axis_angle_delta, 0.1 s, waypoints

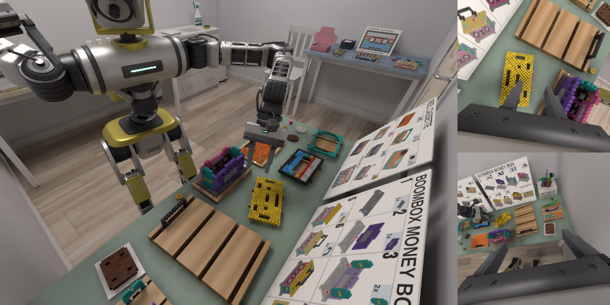R 248 -255 1196, 64 23 -73, 26 -96 -8, 110. L 465 148 910, 20 -36 -91, -86 -50 1, 43. Base. Camera 749 -209 1325, -59 50 -64, 63 77 3

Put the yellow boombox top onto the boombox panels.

right position: 0.0 0.0 0.0
left position: 4.2 1.2 -3.6; rotation: 0.29 -0.30 0.91 0.9; gripper: 8.2
base: 0.0 0.0 0.0
